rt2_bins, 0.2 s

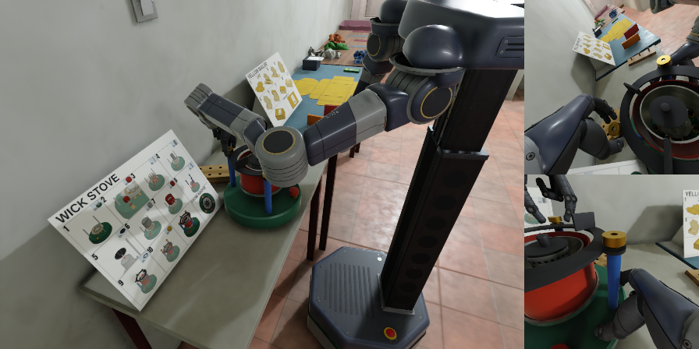R 378 -10 71, 44 42 -80, 75 -66 6, 76, tips 16 1 124, 23 92 126, 7 92 125, -10 41 66, -21 39 59. L 550 53 209, 0 0 -100, 0 100 0, 36, tips 16 -21 125, 23 -72 126, 6 -72 125, -10 -40 62, -21 -40 57. Base. Camera 265 828 700, 18 -78 -59, -98 -20 -4

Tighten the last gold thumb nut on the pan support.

0 128 128 128 128 128 128 61 128 128 128 128 128 128 128 128 128 128 128 128 128 128 128 128 128 129 128 128 128 159 128 128 128 128 128 128 128 128 128 128 128 129 128 128 128 128 128 128
